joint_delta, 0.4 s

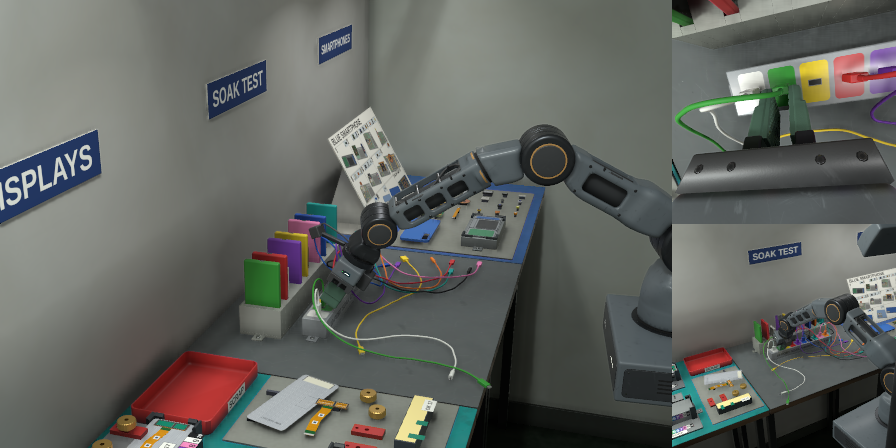R joints -7 53 69 -12 29 21, 724 60 65, 50 -4 -87, -10 -100 -1, 13. Torso joints 503. Base. Camera 374 1641 802, 20 -92 -34, -98 -21 0

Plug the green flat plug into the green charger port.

R500518487500511498487 B500500500
